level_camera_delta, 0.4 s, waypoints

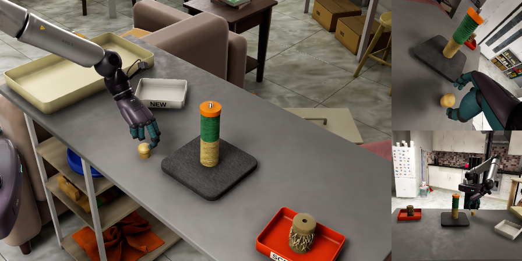R -146 824 1053, 0 100 0, 73 0 -69, 54, tips 15 12 124, 24 81 126, 6 81 126, -10 40 66, -22 39 60. Base. Camera 889, 0 60 80, 100 0 0

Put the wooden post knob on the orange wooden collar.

R498531501500500500486t500509500i500491500m500491500r500500500l500500500 B500500500
